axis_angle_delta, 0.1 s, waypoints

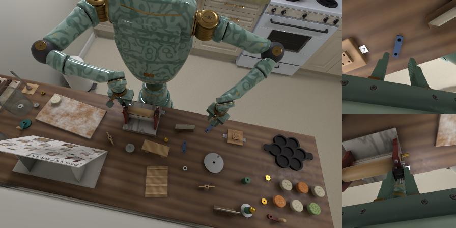R 324 -87 175, -8 0 -100, -1 -100 0, 21. L 283 397 92, -1 -1 -100, -58 -82 2, 40. Base. Camera 804 178 1014, -49 -2 -87, -17 98 8

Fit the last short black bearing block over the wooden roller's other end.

right position: 0.0 0.0 -0.2; rotation: -0.21 -0.46 0.86 0.9; gripper: 0.0
left position: 0.0 -0.1 0.0
base: 0.0 0.0 0.0
